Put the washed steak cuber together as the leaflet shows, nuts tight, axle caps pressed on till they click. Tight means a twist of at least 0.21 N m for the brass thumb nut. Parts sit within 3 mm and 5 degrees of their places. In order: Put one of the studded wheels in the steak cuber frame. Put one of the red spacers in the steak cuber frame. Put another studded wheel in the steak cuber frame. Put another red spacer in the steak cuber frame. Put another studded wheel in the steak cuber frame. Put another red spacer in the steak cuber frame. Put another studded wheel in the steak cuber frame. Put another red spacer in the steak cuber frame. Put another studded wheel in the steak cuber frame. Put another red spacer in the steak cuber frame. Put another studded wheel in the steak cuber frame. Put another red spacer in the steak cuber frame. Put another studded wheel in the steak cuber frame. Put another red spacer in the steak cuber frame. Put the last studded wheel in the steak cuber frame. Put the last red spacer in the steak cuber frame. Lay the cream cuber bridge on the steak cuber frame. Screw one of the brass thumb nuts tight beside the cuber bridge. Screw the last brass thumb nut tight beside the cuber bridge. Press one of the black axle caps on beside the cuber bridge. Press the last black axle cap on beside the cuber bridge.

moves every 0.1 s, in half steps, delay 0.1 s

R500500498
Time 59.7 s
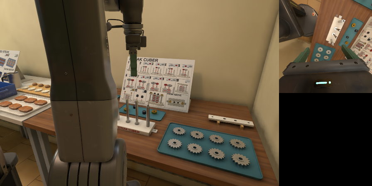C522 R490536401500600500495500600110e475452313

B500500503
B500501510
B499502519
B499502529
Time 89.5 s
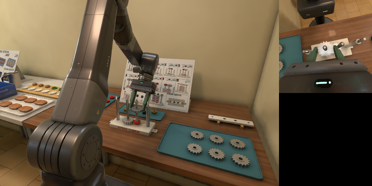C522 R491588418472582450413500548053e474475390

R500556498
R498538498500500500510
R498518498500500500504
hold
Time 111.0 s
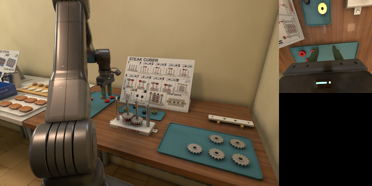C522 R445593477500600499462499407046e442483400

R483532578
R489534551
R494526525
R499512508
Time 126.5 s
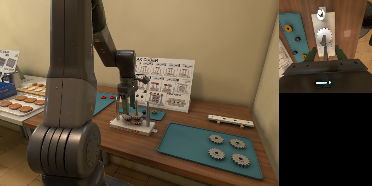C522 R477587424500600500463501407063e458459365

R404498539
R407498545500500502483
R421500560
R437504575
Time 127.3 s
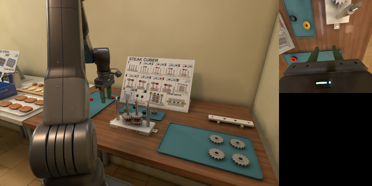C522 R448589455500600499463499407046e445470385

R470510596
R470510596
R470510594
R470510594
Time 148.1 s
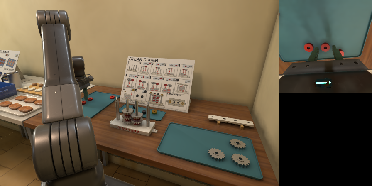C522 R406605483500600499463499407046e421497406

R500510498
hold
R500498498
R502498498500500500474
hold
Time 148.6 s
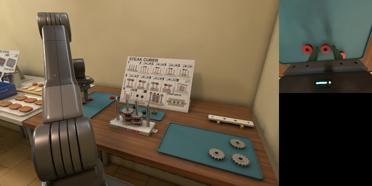C522 R406606483500600499463499407046e421498407

hold
hold
hold
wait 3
R501480496
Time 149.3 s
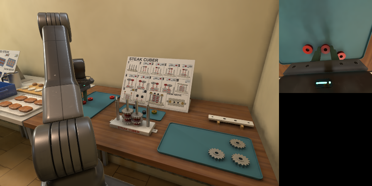C522 R406606483500600499463499407029e421498407

R505458495
R521436483
R542428467
R561434451
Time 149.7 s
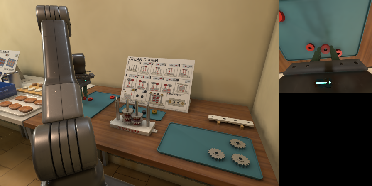C522 R410595480500600500463500407029e425489401

R574450444
R581460439
R581460439
R579460438
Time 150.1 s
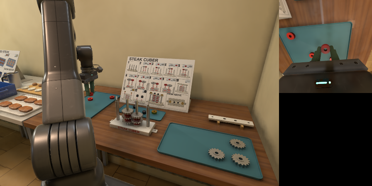C522 R427585467499600500463500407029e435476390

R579460438
R581460439
R581460439
R581460439
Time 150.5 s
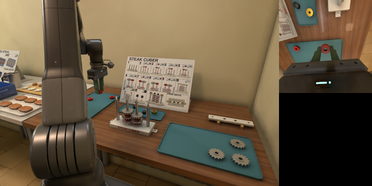C522 R444577454499600500463500407029e445466377

R582460437
R582462437
R581466439
R584472437
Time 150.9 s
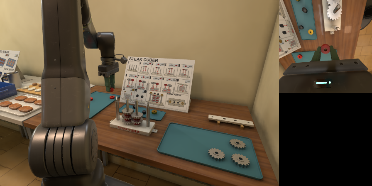C522 R462569441499600500463500407029e453459364

R584478435
R586486435
R584494437500500498500
R579504440
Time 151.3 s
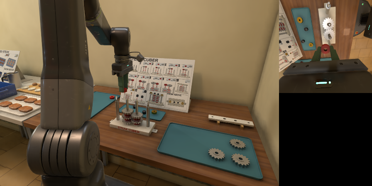C522 R480566427499600500463500407029e458455353

R570512447
R549516464
R526518480
R509512493
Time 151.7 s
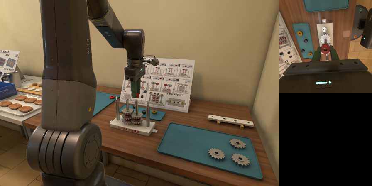C522 R491569418500600500463500407029e461455351

R502504498
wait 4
R498500500
hold
hold
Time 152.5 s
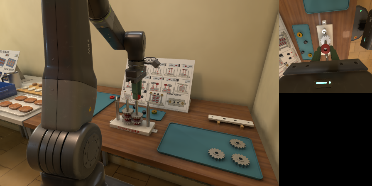C522 R491570419500600500463500407029e461455351

hold
R498510498
R498522498
R498532500
R500540500
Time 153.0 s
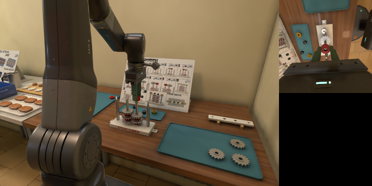C522 R491573418500600500463500407029e462456354

R500556498
R500568498
R500558500
R500538498500500500516
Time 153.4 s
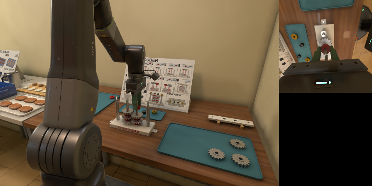C522 R491586418500600499463499407029e464459364

R498516498
hold
hold
hold
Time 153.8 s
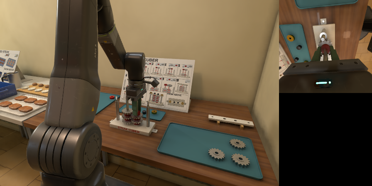C522 R491589418500600499463499407035e464460366

hold
R500500500
hold
hold
R500498498
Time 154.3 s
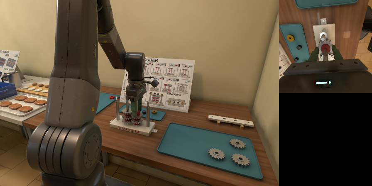C522 R491589419500600499463499407045e464460366

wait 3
R503484496
R513468494
R544468481
R574480470
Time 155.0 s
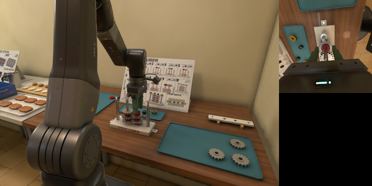C522 R495584417500600500463500407045e465458361

R589488462
R592494459500500500520
R591502452
R590510448
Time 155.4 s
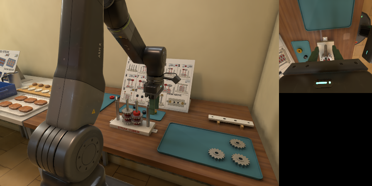C522 R515583408499600500463500407045e473459359

R585516443
R581520439
R581520439
R581520439
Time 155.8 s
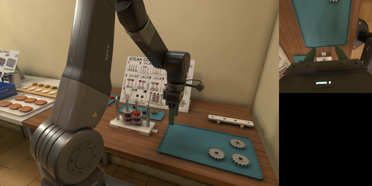C522 R533587395499600500463500407065e483460358

R579522438
R579522438
R581522439
R579524440
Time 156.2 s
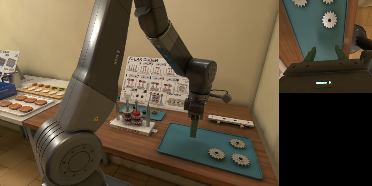C522 R551592382499600500463500407065e495464357

R568532447
R556540457
R535536471
R517524485
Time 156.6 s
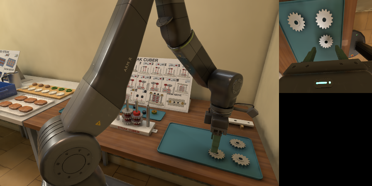C522 R563600373499600500463499407065e507470357

R505510493
hold
R498500500
hold
hold
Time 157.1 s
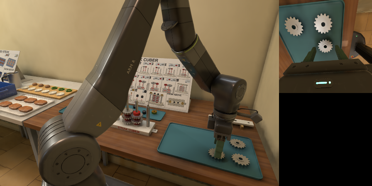C522 R564601372500600500463499407065e508471357

hold
hold
R496496501
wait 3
R498512500
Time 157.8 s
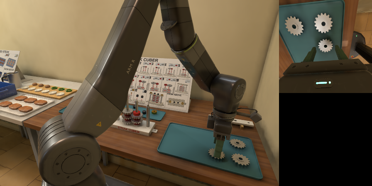C522 R564601372500600500463499407065e508470357

R498522500
R498526500
R498522500
R498512500
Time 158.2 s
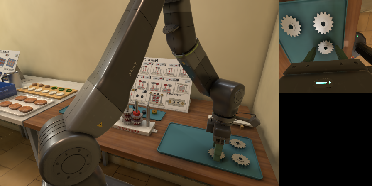C522 R564606372499600500463499407065e511473359

hold
hold
R498498498500502498477
hold
hold
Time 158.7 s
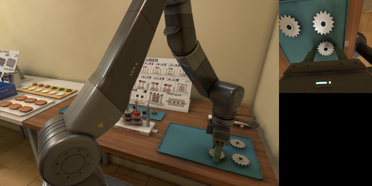C522 R564607372500600500462500407065e511473359

hold
hold
hold
hold
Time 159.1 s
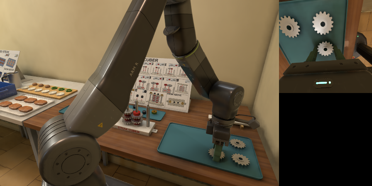C522 R564607372500600500462500407053e511473359

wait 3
R496478501
R491456503
R473434514
R453424527
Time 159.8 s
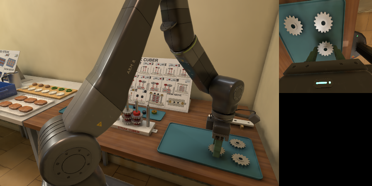C522 R562599373500600500462500407053e505469357

R435430540
R421444548
R414454552
R412454554
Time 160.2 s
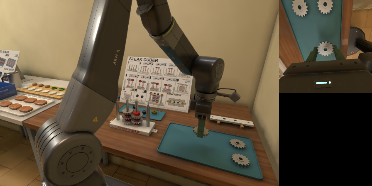C522 R546586384501600499462500407053e488461354

R412454552
R412454552
R414452554
R414454552
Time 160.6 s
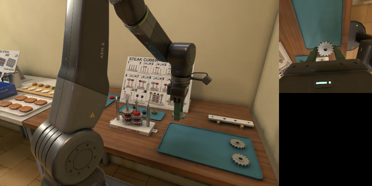C522 R527576395501600499462500407053e474456350

R412458552
R412462554
R409468558
R409478558
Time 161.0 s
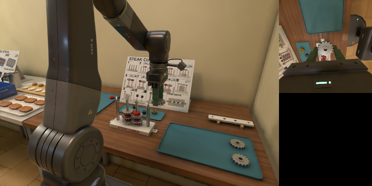C522 R508567407501600499462500407053e465454346

R414494554
R423508550
R445518535
R470522519
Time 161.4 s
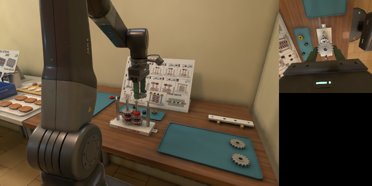C522 R492568417501600499462500407053e461455350

R489514506
R498504502
R500500500
hold
hold
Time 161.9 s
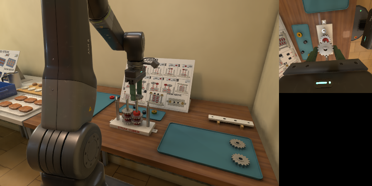C522 R491570419500600500462500407053e461455352

hold
R502500498
R503500496
hold
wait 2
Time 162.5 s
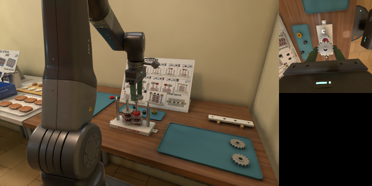C522 R491570418500600500462500407053e461455352

R498508500502498500500
R496518501
R496526501
R498532500
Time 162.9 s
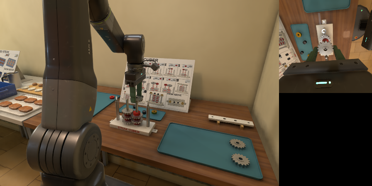C522 R491574419500600500463500407053e461456354

R500548498
R500558498
R500548500
R500532498500500500510
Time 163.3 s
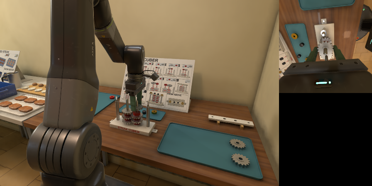C522 R491585419500600500463500407053e463458362

R500514498
hold
hold
hold
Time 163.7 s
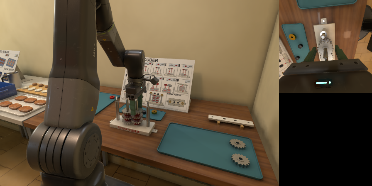C522 R491587419500600500463500407063e463459363

hold
R494482501
R483466505
R450468518
R416482530
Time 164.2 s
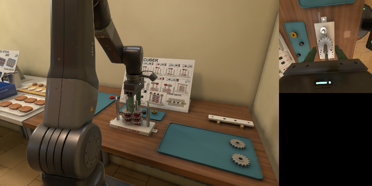C522 R486582421500600500463500407063e461458360

R398492538
R398494540500500502482
R401498546
R408502555
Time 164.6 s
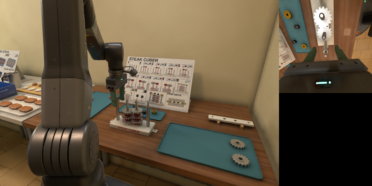C522 R464580430500600500463500407063e453459363

R432508576
R458516594
R476522604
R484522607
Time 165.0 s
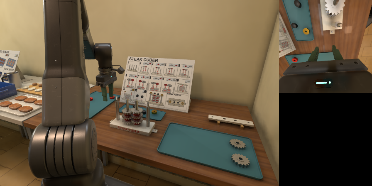C522 R453584449500600500463500407045e448466378

R486522605
R486522605
R486520605
R486520605
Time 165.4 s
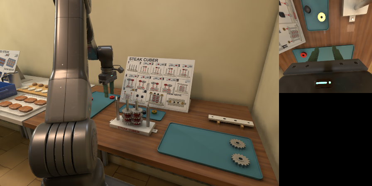C522 R450589473500600499463499407045e445479396

R486520605
R487522603
R488532593
R491540578
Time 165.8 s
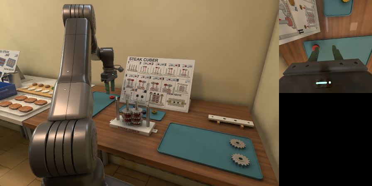C522 R447594496500600499463499407045e443496412

R493536552
R498526526
R500512510
hold
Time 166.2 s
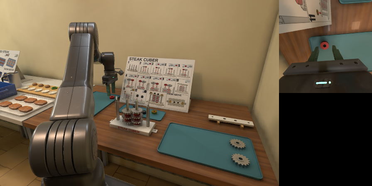C522 R446601503500600500463500407045e442506418

hold
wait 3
R501496496
hold
hold
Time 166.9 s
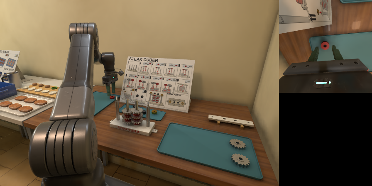C522 R446601503500600500463500407045e442506418

hold
R502510498
R502522498500500498500
R503526496
R501520496
